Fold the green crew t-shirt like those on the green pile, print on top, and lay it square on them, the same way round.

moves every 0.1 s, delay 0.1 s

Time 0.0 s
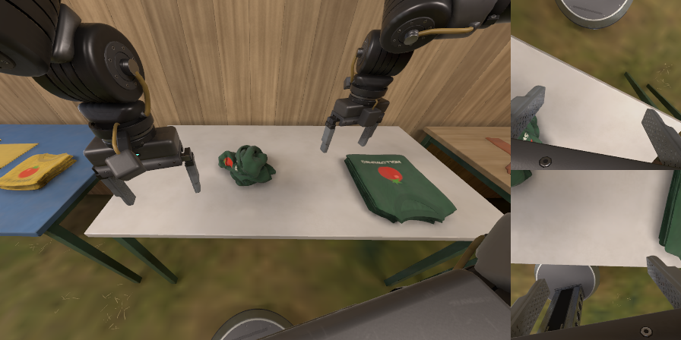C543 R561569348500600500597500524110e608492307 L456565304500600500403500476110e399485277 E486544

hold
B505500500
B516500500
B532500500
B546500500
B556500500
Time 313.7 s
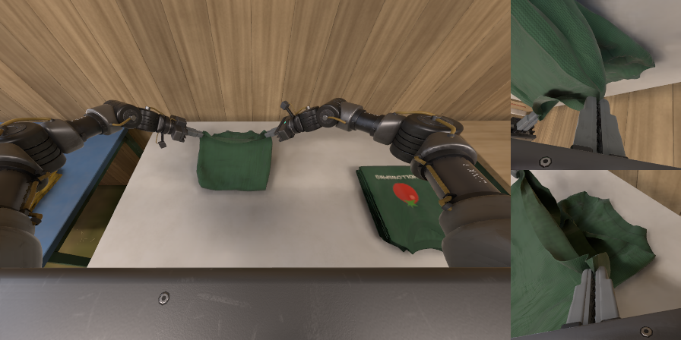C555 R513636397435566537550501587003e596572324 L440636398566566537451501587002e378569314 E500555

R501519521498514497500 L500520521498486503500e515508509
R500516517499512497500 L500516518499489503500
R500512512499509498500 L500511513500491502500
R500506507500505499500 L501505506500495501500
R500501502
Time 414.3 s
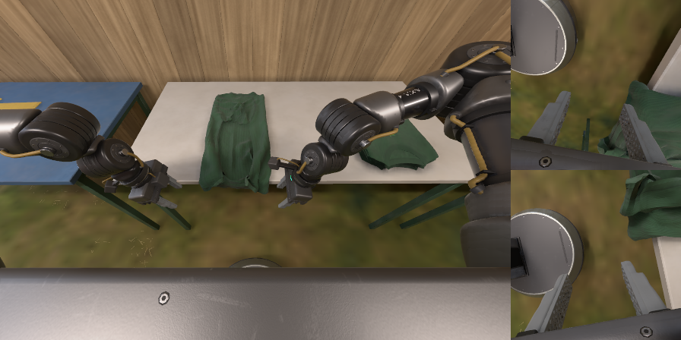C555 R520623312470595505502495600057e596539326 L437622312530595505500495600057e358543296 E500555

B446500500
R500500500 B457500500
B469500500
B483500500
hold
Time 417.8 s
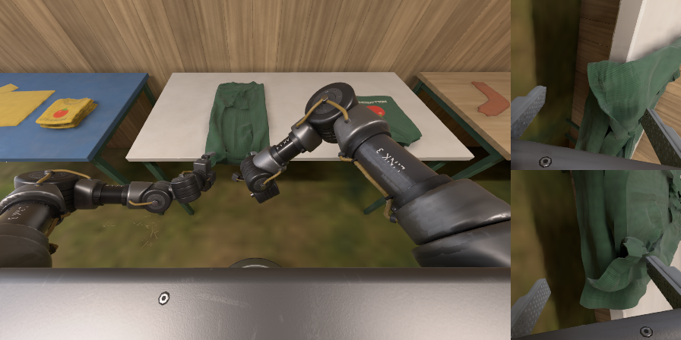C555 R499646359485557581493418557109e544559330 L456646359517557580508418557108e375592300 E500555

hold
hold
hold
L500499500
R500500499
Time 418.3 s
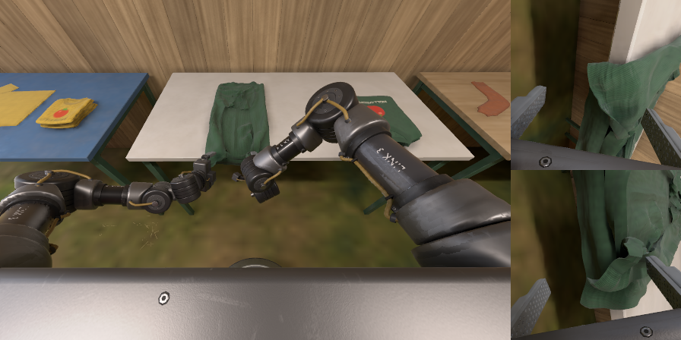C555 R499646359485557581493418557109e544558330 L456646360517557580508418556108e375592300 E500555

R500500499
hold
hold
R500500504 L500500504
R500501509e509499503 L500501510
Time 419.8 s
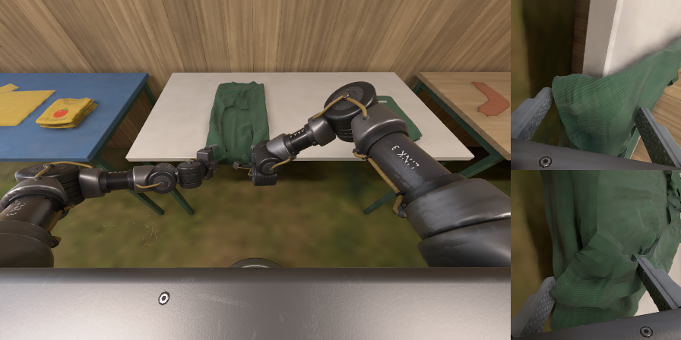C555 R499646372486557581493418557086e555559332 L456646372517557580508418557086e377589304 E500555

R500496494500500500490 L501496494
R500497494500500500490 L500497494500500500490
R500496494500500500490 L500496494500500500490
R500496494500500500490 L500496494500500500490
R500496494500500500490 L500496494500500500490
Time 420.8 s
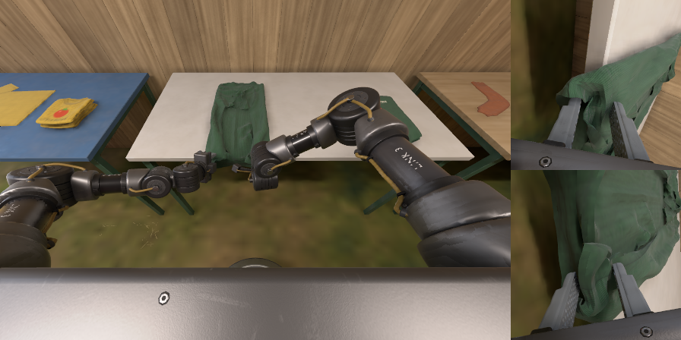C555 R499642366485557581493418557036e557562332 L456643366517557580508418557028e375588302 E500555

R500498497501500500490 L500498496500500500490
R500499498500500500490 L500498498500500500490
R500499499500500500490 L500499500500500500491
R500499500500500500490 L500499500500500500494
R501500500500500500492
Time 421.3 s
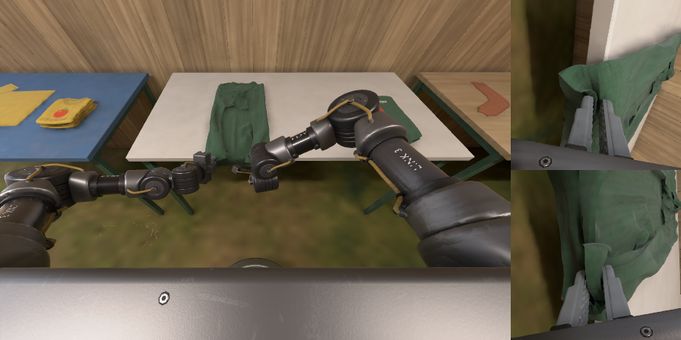C555 R499642365485557581493418557010e557563331 L456642365517557580508418557004e375588302 E500555

R501500500500500500495 L500500500500500500495
R500500500
hold
hold
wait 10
R500502499501500500540 L501502499501500500540
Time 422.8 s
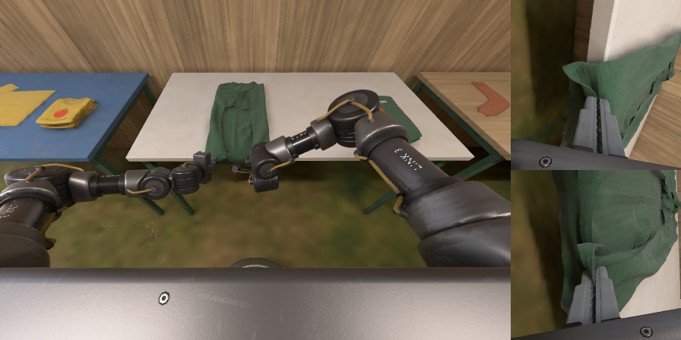C555 R499642365485557581493418556003e557563331 L456642365517557580508418556002e375588302 E500555

R500504498502500500540 L501504498502500500540
R500507497504500500540 L502507497504500500540
R501507497506500500540 L500507498506500500540
R501507498507500500540 L499508499507500500540e511513502
R500507500507500500540e490509497 L498507501508499500540e512513502
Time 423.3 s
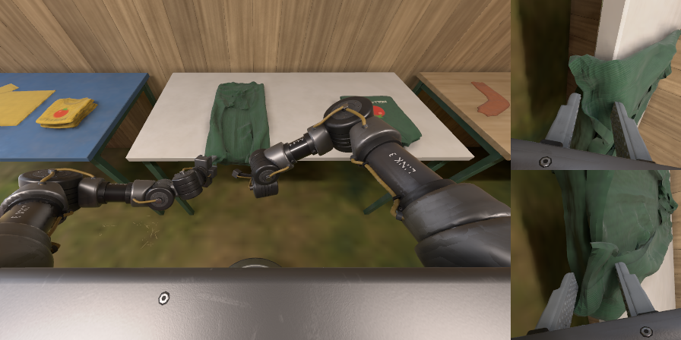C555 R499645364485551585493414550058e555568330 L456645364517551584508414551050e378593302 E500555

R499510505506500500540e483500498 L500509506507499500540
R500512511506500500535 L499511511506500500540
R500509517505500500500 L500509517505500500529
R500505520503500500500 L500505520504500500500
R500501522e493487500 L501501522
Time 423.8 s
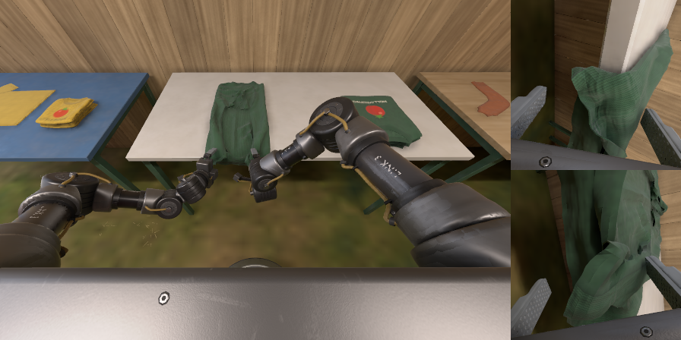C555 R499649370485542589493409542108e546565330 L456649370517543589508410542108e382597303 E500555

R501500521e500489502 L500499522
R501498518500500500500e503493501 L500499518
R500499513e501495501 L500499512
R500499507e503498501 L500499506
Re501499500 L499499502
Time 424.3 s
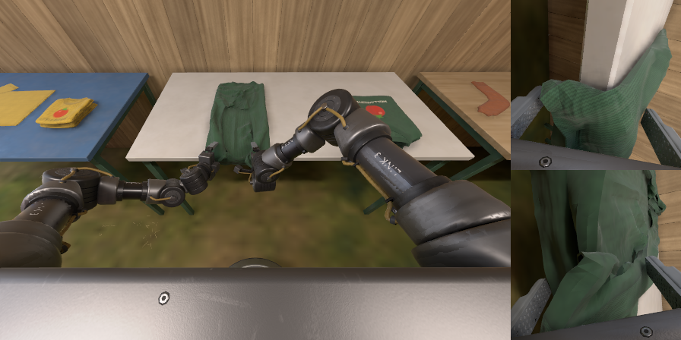C555 R499649378485542589493409542108e547562330 L456649378517542589508409541108e383595305 E500555

hold
hold
hold
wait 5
R500496499 L501496499
R500492499e509498502 L501491499
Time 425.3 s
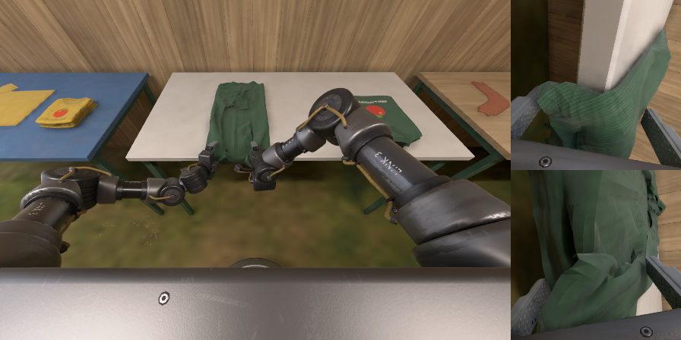C555 R499648378485542589493409542108e547561330 L456648378517542589508409541108e383594305 E500555

R501488498e515498503 L500488498
R501489496e515500503 L500488496
R501491492 L500490492
R499493488500500500494 L500492489500500500494
R500493486 L500495486
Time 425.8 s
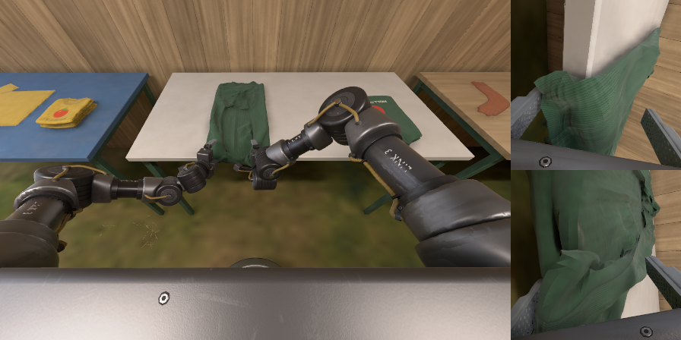C555 R499643375485542589493409542108e554562331 L456643375517542589508409542107e381593304 E500555

R500495485500500500477 L500496485500500500477
R501497487 L500497486
R500498489501500500474 L500497490500500500474
R500499491 L500499492e502502500
R499499492500500500469 L500499492500500500469e503502501
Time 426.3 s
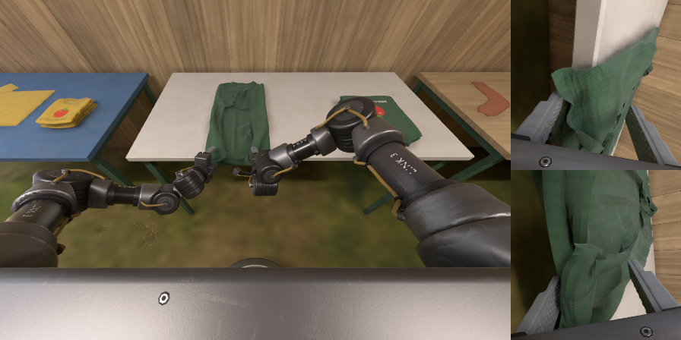C555 R499642369486542590493409541062e559568331 L456642369517543589508409542062e380594303 E500555

R500499493 L501499492
R500499493500500500472 L500499493500500500471
R501500494 L500500494
R500500494500500500490 L500500495500500500490
R500500496500500500490 L500500496501500500490
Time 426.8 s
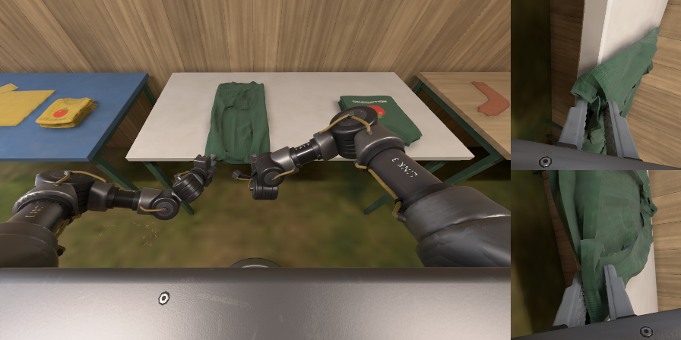C555 R499641365486542589493409542017e562573330 L456641366517543589508410542016e380595302 E500555

R500500497500500500492 L500500498501500500492
R500499499500500501495 L500500499500500500495
L500499500
hold
hold
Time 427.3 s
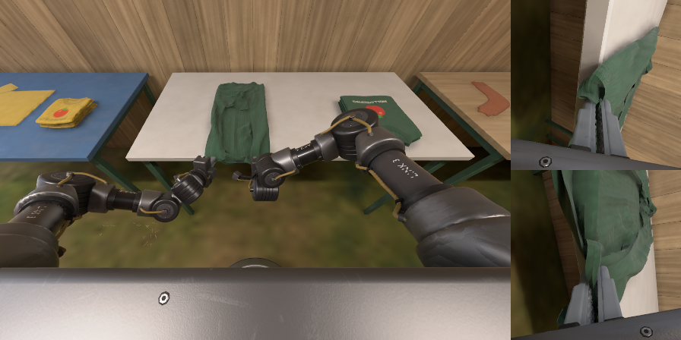C555 R499641365485542589494409542006e562573329 L456641365517542589508409542004e380596302 E500555

hold
L500500500500500500490
hold
hold
Re495499500
Re488497500
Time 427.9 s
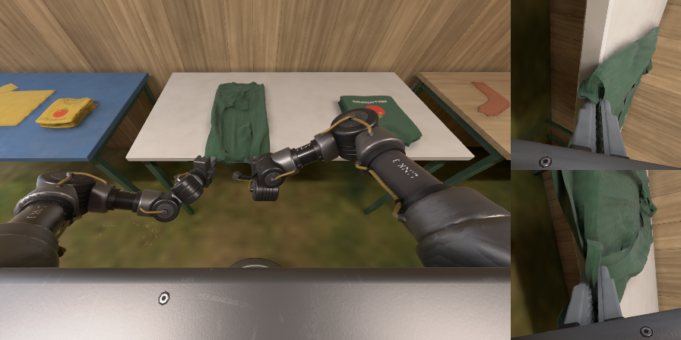C555 R499641365485542589494409542006e561573330 L456641365517542589508409542004e380596302 E500555

Re483495500
R499500500e481494500
Re478493499
Re475490499
R500497500499500499500e481489499 L500497500499500500500
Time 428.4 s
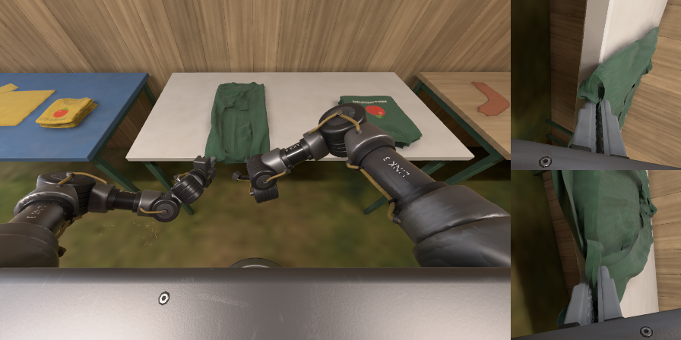C555 R499641365485542589494409542006e551569330 L456641365517542589508409542004e380596302 E500555

R500492500497500499500 L500491499497500500500
R501488499495500500490 L501487499495500500500
R502485499494501500500 L502485498493500500500
R501484498493500500500 L501484498493500500500e487470507
R500485498493500500500e505478504 L501484498493500500500e488465509
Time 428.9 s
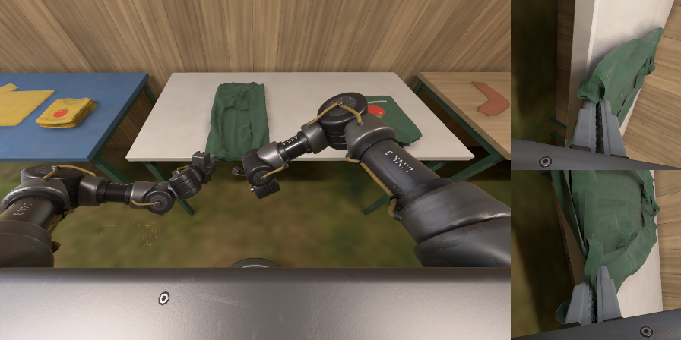C555 R499636364486550586493413549005e552563331 L456636365517549585508413549004e376587304 E500555

R500485498494500500500e501472503 L501486498493501500500e491467510
R500486498494500500500e499472502 L500487497493501500500e495473508
R500487498494500500500e500473502 L499489496493500501500e502479512
R500488498494500500500e500473501 L499489496494500501500e509479516
R501487498494500500500e501473500 L499490497494500501500e514475520
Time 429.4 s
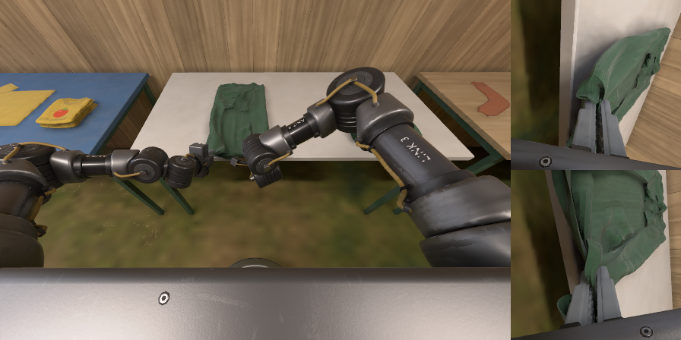C555 R499629363485558580493419558005e552550332 L457628364517558580508418557004e375574309 E500555

R501482498492500500500e507470500 L499485497491500500500e520461526
R501475497489500500500e514468500 L499478496488500500500e523451527
R501471495488500500500e517469499 L498473496487499501500
R501470494488500500500e516468497 L499472495487499502500
R501469493489500500500e511462494 L499471493488499501500e513447511
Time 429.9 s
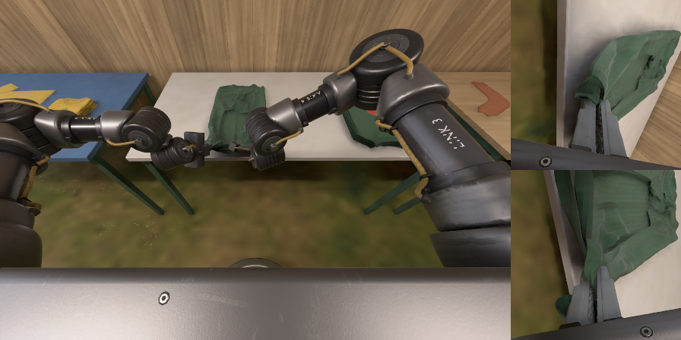C555 R500617361485571569494430571005e558534331 L456617363517570569508429570004e383553319 E500555

R500470492490500500500e508459492 L500471491489500501500e510445504
R500469490491500500500e509463491 L500470489489500501500e506446500
R501470489491500500500e511471492 L501471488489500500500e504456496
R501471488490500500500e512475492 L501472488490500500500e502457492
R500471488490500500500 L500471487491500500500e502458490
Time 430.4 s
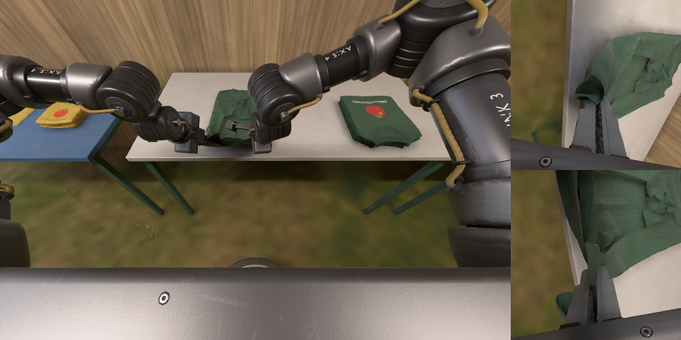C555 R500602357485581556494442582005e563517327 L456602358517581556508442581004e386528319 E500555

R500472486490500500500 L500471485491500500500e501464489
R500472485491500500500 L500471485490500500500e499471489
R500476487492500500500 L500477487491500500500
R500481490494500500500 L500482491494500500500
R500490495 L500490494
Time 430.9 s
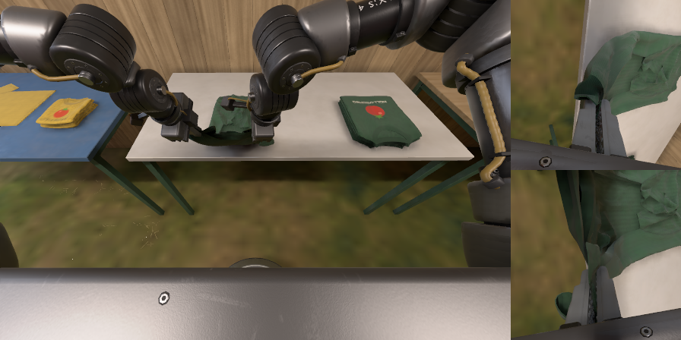C555 R500590350485588544494455589005e567508324 L456590351516588544508454589004e386515314 E500555

R500496498
L500500499499500500500
hold
hold
hold
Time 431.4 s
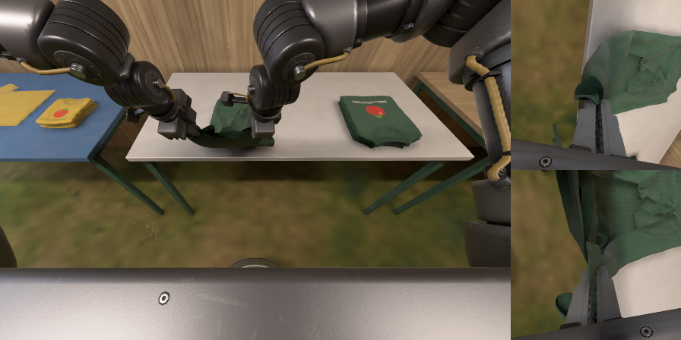C555 R500589350485589543494455589005e567507323 L456589350516589543508456589004e386514314 E500555

hold
R500500500
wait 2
R501500500
R501499500499500500500 L500499500
R500495497498500500500 L500495498499500500500e502493497
R500490494497500500500 L500490495497500500500e501485493
R500485491496500500500e502483491 L500484491496500500500e502478490
R501481489495500500500e502476487 L500481488495500500500e501479489
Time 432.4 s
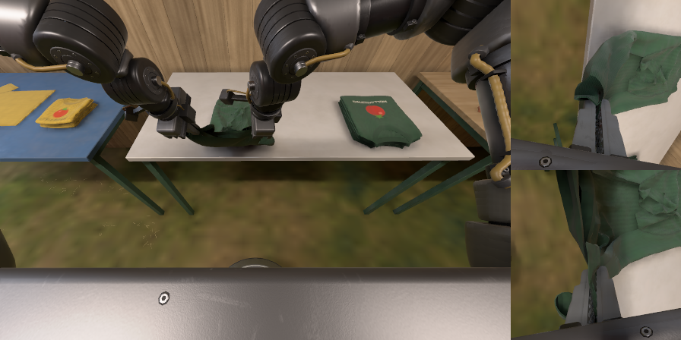C555 R500586348485590541494458591005e568504321 L456586349516590540508458590004e386509311 E500555

R500479487494500500500e503477487 L501479487494501500500
R500479487494500500500 L500479487493500500500
R500479488494500500500 L500479488493500501500
R501479489494500500500 L500479488494500500500
R501479488494500500500 L500479488494500500500
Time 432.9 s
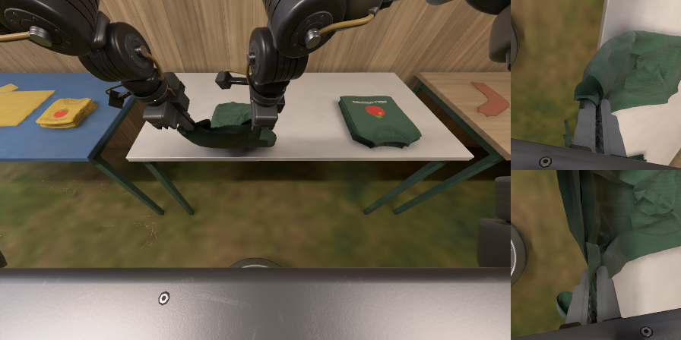C555 R500576343485593532494467594005e570496316 L456576343516594531509467594004e386502306 E500555

R500479487494500500500 L500480487494500500500e501482487
R500479487494500500500 L500480488494500501500e504478485
R501480488494500500500 L500480488494500500500e503481485
R501483490495500500500 L501483490495500500500
R500488493496500500500 L500488493497500500500
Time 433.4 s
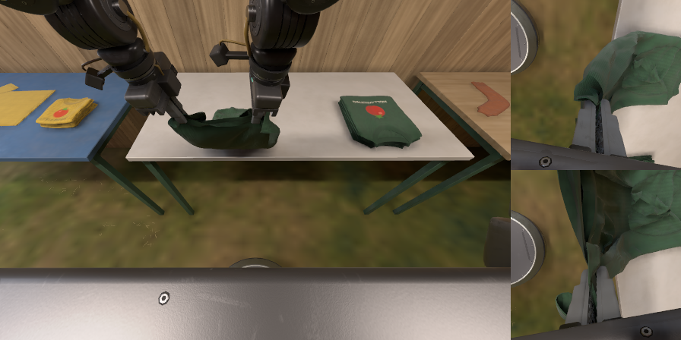C555 R500566337484596523494476597005e571490312 L456566337516596522509477597004e387493300 E500555

L500494497498500500500
R499498499
R500500500 L500500500
hold
hold
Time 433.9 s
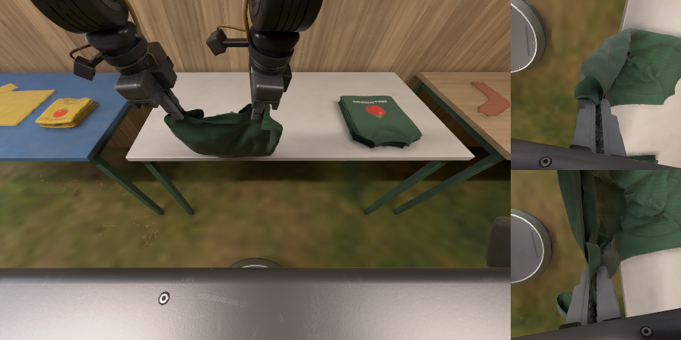C555 R500564335484597520494479597005e572490312 L456564336516597520509479597004e387492299 E500555

hold
hold
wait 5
B501500500
B508500500
B522500500
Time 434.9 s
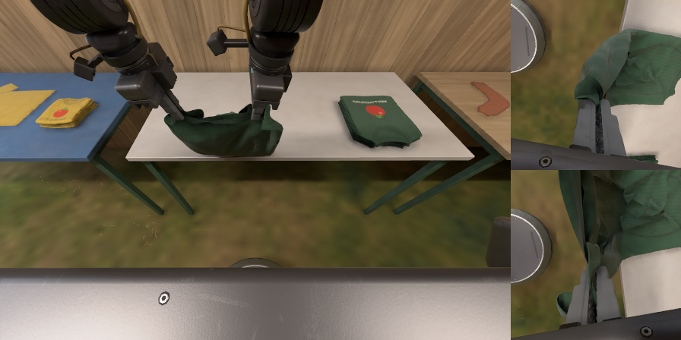C555 R500564336484597520494478597005e572490313 L456563336516597520509479597004e387492300 E500555

B538500500
B550500500
B554500500
B551500500
B539500500
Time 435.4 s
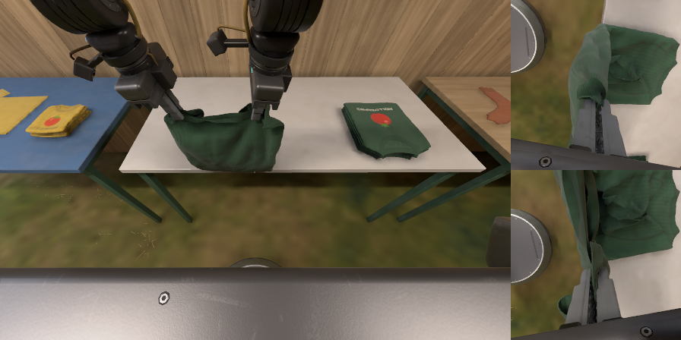C555 R500564335484597520494479598005e572490313 L456564336516597519509479597004e387492301 E500555

B522500500
hold
hold
hold
hold
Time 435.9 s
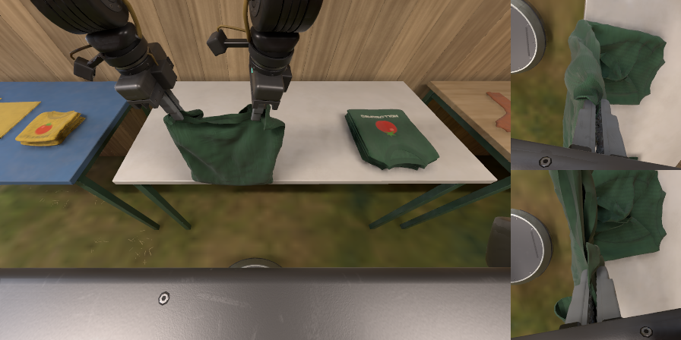C555 R500563336484597521494478597005e571490312 L456563336516597520509479597004e387492300 E500555

hold
hold
hold
hold
hold
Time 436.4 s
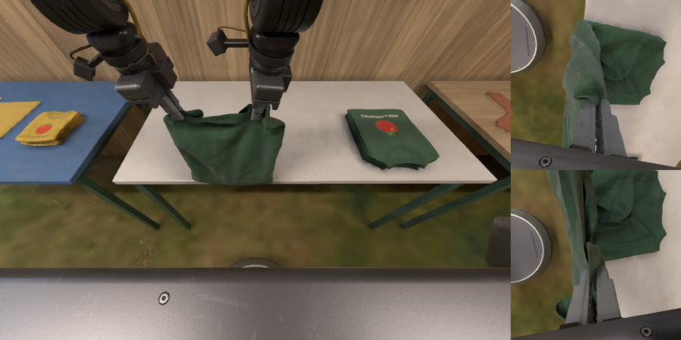C555 R500564335484597520494479597005e572490312 L456564336516597520509479597004e387492299 E500555

hold
hold
R500502506498500500500 L500502506498500500500
R500505511497500500500 L500505511497500500500
R500509519494500500500 L500509519495500500500
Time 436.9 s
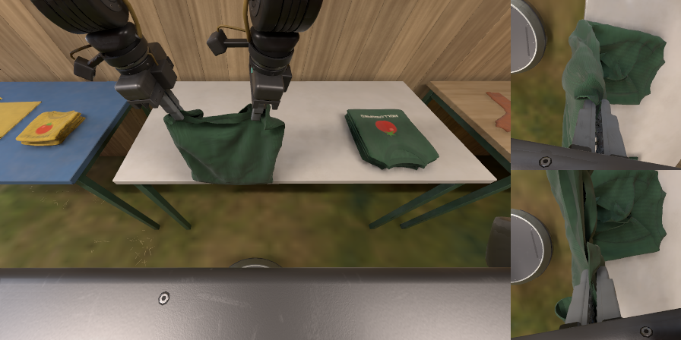C555 R500564337484597519494480598005e571491313 L456564337516597518509480598004e388493301 E500555

R500513526493500500500 L500513526493500500500
R500514529492500500500 L500514529492500500500
R500515528492500500500 L500515528492500500500
R500514526492500500500 L500515526492500501500
R500514525493500500500 L500515526493500501500
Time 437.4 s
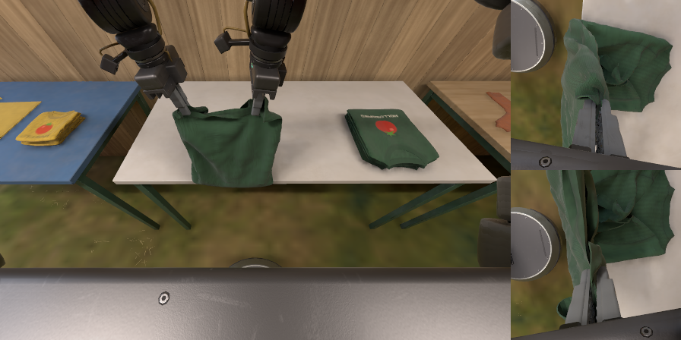C555 R500571349484599506494493600005e566498318 L456570350516599506509493599004e395498310 E500555

R500515526494500500500 L501515526494500500500
R500517527496500500500 L500516527495500500500
R500517527497500500500 L500516527497500500500e521508514
R500517527498500500500 L500517527498500500500e522508513
R500517527498501500500 L501517526498500500500
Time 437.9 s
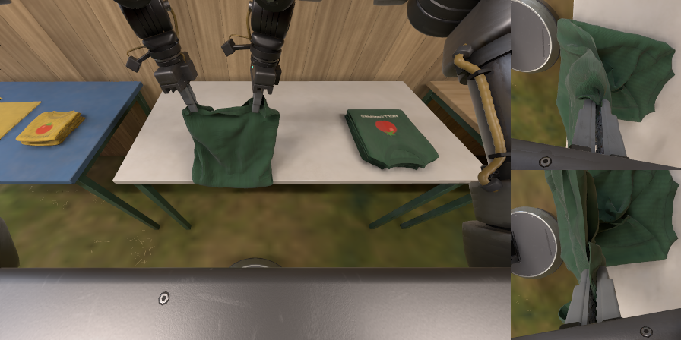C555 R500579363484599497493502600005e557506322 L456579363516599496509502600004e407503318 E500555

R500518526498500500500 L501518526
R500519525498500500500 L501519526498499500500
R500521525498500500500 L500521525498499500500
R500522523 L500522523
R500524522 L500524522
